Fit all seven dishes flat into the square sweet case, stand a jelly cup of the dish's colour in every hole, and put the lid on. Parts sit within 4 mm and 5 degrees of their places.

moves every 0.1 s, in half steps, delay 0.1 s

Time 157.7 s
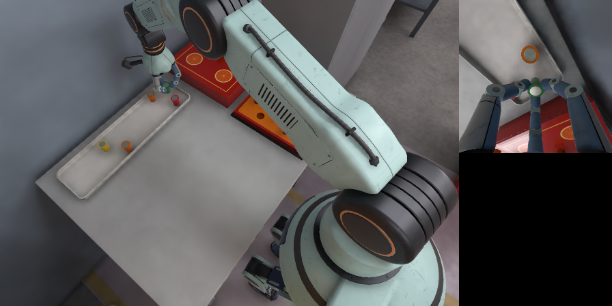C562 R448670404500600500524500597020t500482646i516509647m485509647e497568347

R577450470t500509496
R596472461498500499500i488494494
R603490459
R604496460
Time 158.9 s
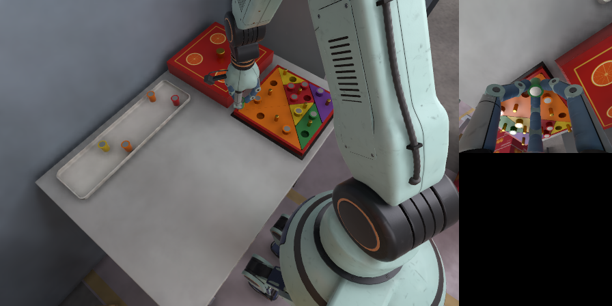C562 R511661379499600500524500597019t500483646i515509646m485509646e526526335

R605500459
R604500460
R605502459
R604506460
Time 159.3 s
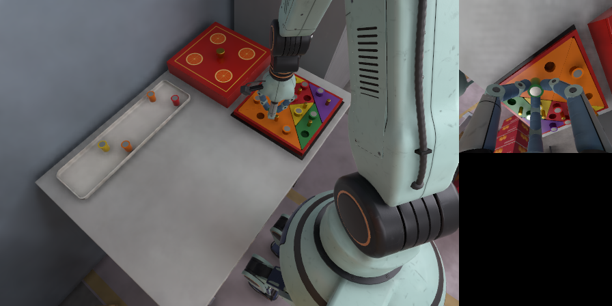C562 R534661370499600500524501597019t500483646i515509646m485509646e536520333

R600516462
R592526463
R562532474
R532532487
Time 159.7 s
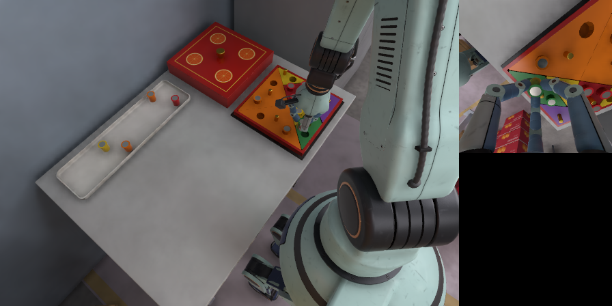C562 R554665361499600499524501597019t500483646i515509646m485509646e547519334

R511522496
R504508498
hold
hold
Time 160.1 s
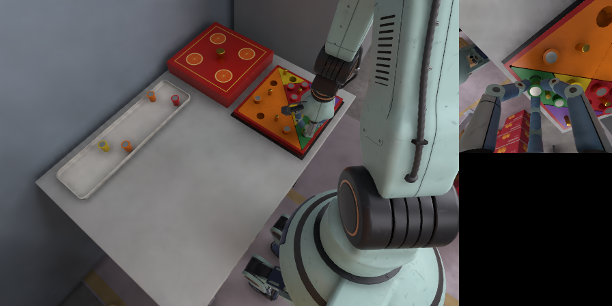C562 R556668360500600499524501597019t500483646i515509646m485509646e549522338

hold
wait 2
R499506502
R497512500
R499516502
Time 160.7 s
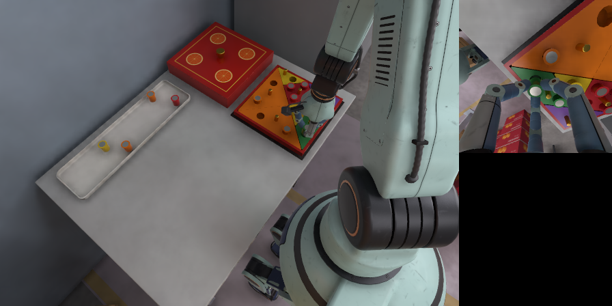C562 R556669361500600499524501597019t500483646i515509646m485509646e549522339

R500516500
R500518500
R500516500
R500510500
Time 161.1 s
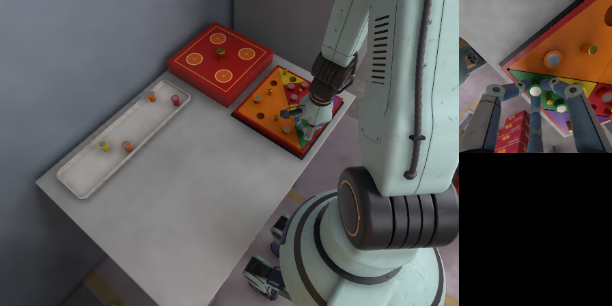C562 R556673360500600499524501597019t500483646i515509646m485509646e549525342

hold
hold
Rt500506498i492495496m509494496
R499498502t500502499i497498499m503498499
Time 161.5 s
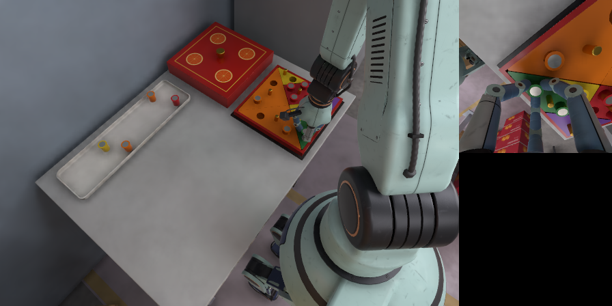C562 R556674360500600499524501597019t500483646i515509646m485509646e549526343

Rt500499500i501501500m499501500
R500496500t500497500i503502500m498502500
R500496500t500495500i504503500m496503500
R500492500t500492500i507504500m493504500
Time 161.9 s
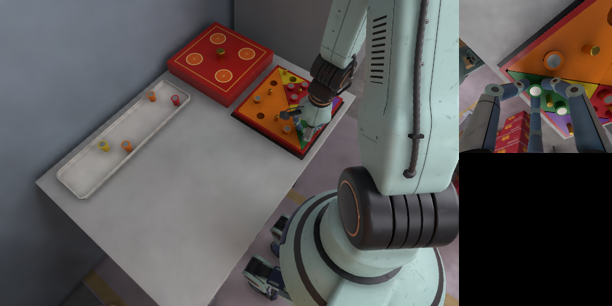C562 R556673361500600499524501597024t500480646i517510646m483510646e549526343

R500482500t500495500i505503500
R494468498m497502500
R468454496
R438450494i500499500m501499500
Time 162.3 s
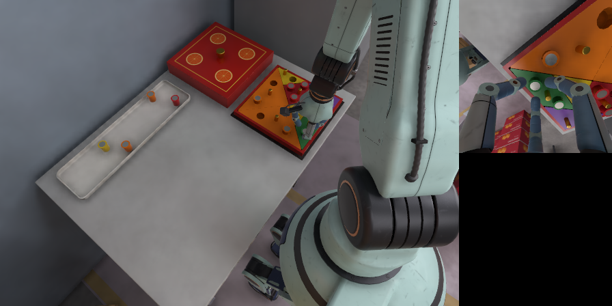C562 R555668361500600500524501597037t500474646i523513646m477513647e548522339

R413462493t500504499i495497498m505497498
R399478492t500501500i500500501m500499500
R393492493t500503499i496498499m504497499
R390498494t500499501i501501501m498501501
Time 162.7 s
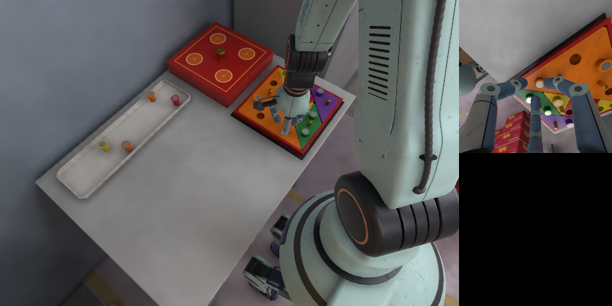C562 R536661359501600500523500597032t500476646i521512646m480512646e539517329

R390500494
R392500492
R392500492
R392500492
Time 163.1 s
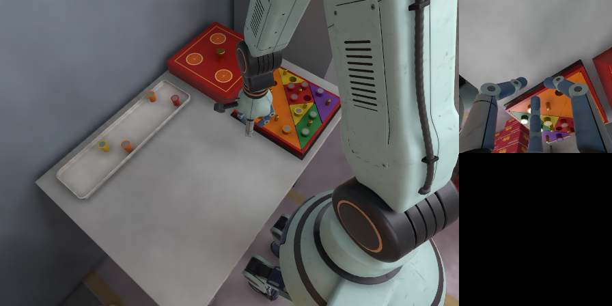C562 R513661357501600500523500597034t500475647i521513647m478512646e528518326

R392500492
R392500492
R392502492
R393502493
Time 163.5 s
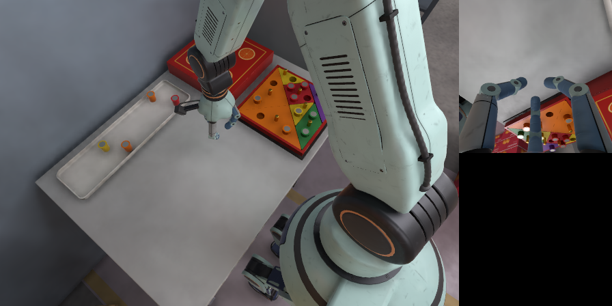C562 R489661356501600500524500597034t500475647i521513647m478512647e518522323

R392500492
R394500491
R396500493
R394500491
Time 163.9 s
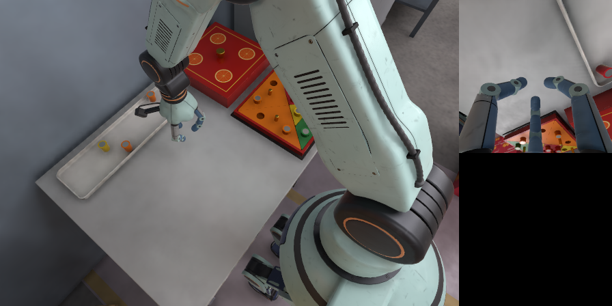C562 R466661354501600500524500597034t500475647i521513647m478513647e507528322

R394500491
R394500491
R393502493
R396508493
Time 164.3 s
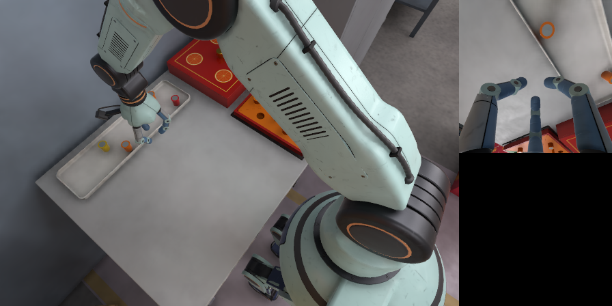C562 R443661353501600500524500597034t500475647i521513647m478513647e497536320

R403522493
R415536494
R448540496
R481536499
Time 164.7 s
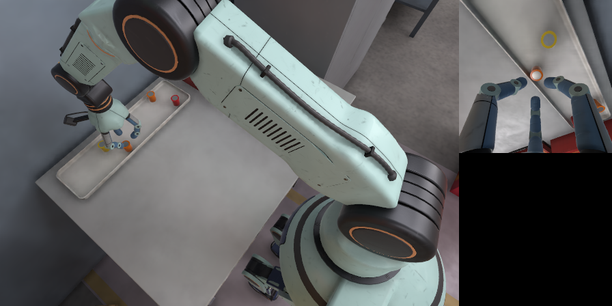C562 R423667351501600499524500597034t500475647i521513647m478513647e485550320

R497520500
hold
hold
hold
hold
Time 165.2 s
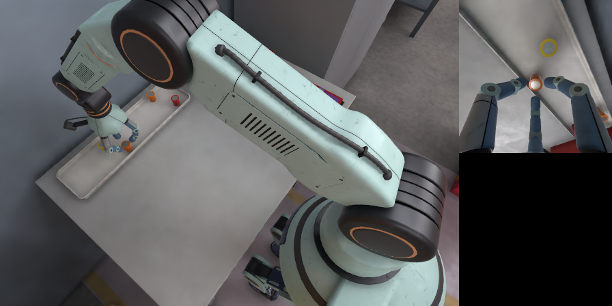C562 R422670351500600500524500597034t500475647i521513647m478513647e483554320

R502506501
R503514502
R502518501
R500520500t500502500i499499500m501500500
R500516500t500505498i495497498m505497498
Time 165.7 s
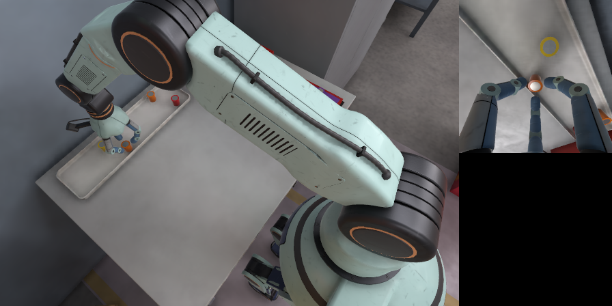C562 R422673351500600499524500597034t500475647i521513647m478513647e483556321

R500510500t500505500i496498500m504498500
R500506500t500505500i496498500m508495500
Rm502499501
Ri496498500m499500500
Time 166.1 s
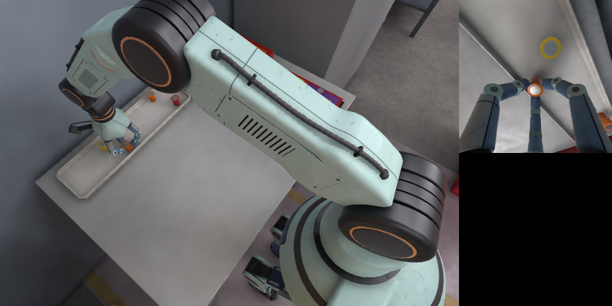C562 R422675351500600500524500597025t500480647i518511646m482510646e482557321

R500498500t500503499i497498499m503498499
R503484500t500506497i493496496m509495496
R509470502t500507497i493495496m511494495
R533456509
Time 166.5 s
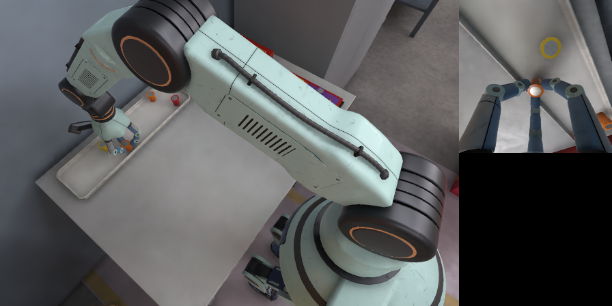C562 R422674351500600500524500597021t500482646i516510646m484509647e482556321

R563450516m508495496
R588462523i493496497m508495496
R600482527t500507497i491496496m509494495
R603494529t500508497m510494495
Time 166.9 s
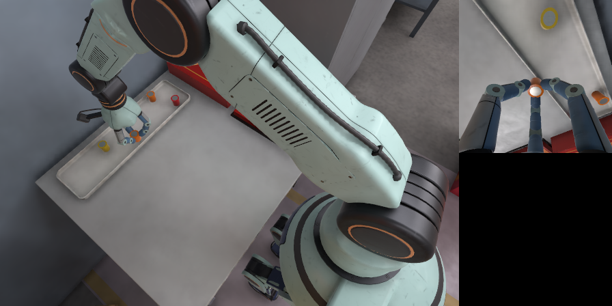C562 R435665354500600500524500597020t500482646i516509646m485509646e491544322

R603498529t500509496i490495495m511493494
R603500526
R604500527i490494495
R603500529
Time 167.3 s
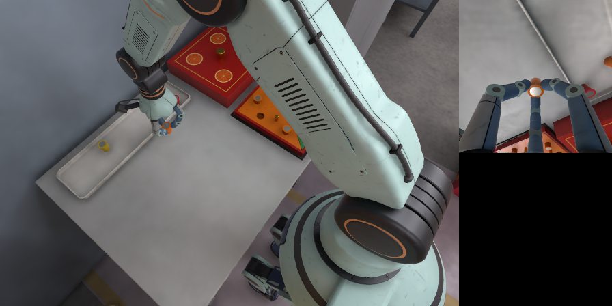C562 R457664360500600499524501597019t500483646i515509646m485509646e501535325

R603500529
R604500527
R604500527
R604500527
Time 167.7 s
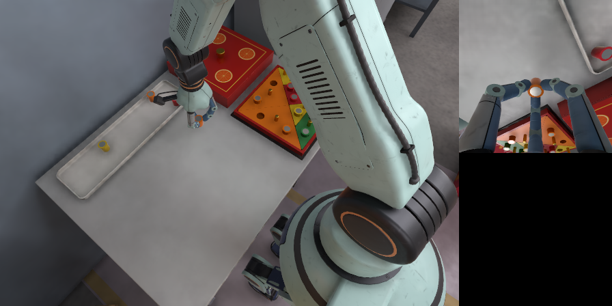C562 R480664366499600499524501597019t500483646i515509646m485509646e512529329

R603500529
R604502527
R604502527
R600508527
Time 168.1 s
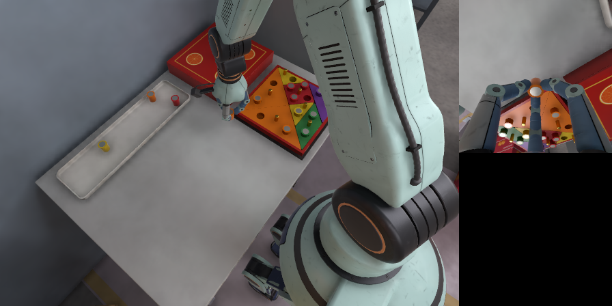C562 R503664372499600499524501597019t500483646i515509646m485509646e522526333

R591514525
R567520517
R539520511
R515512504
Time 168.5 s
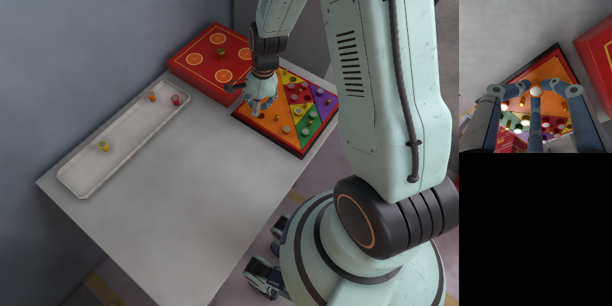C562 R522667377499600499524501597019t500483646i515509646m485509646e531527339

R504504501
hold
hold
hold
hold
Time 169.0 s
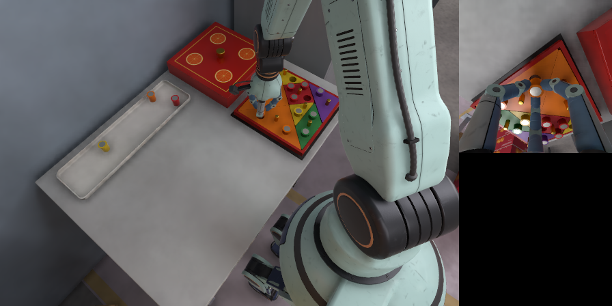C562 R524668378500600499524501597019t500483646i515509646m485509646e532528340

hold
R498506499
R498512499
R500516500
R500518500
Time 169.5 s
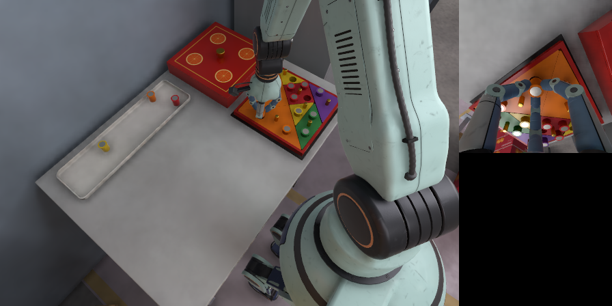C562 R524670378500600499524501597019t500483646i515509646m485509646e531529341

R501520498
R500518500
R500510500
hold
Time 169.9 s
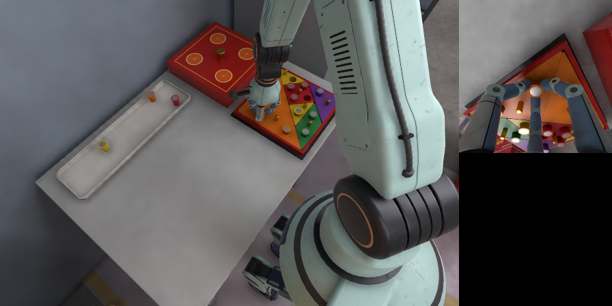C562 R524674378500600499524501597019t500483646i515509646m485509646e530531344

hold
R500500500t500506497i492496496m508494496
Rt500502499i497499499m503498499
R500498500t500499500i501501500m499501500
R500496500t500497500i503502500m497502500
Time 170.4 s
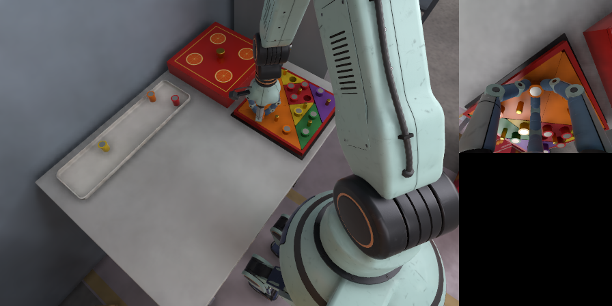C562 R524674378500600499524501597020t500482646i516510646m484509646e530531344

R500496500t500495500i504502500m496502500
R500494500t500492500i506503500m494503500
R498480499t500494500
R490466497
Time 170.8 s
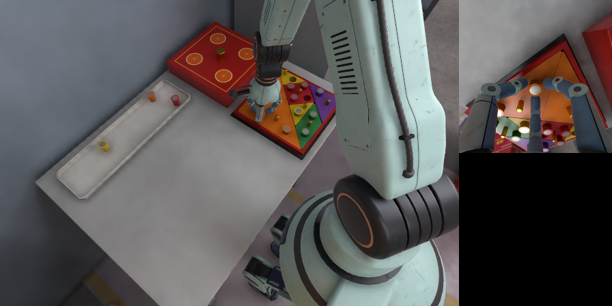C562 R524672378500600499524501597033t500475646i521512646m479512646e530531343

R457456491i501501501
R423456483
R402470477t500503500i496498499m505497499
R393486476t500501500i499499500m501499500
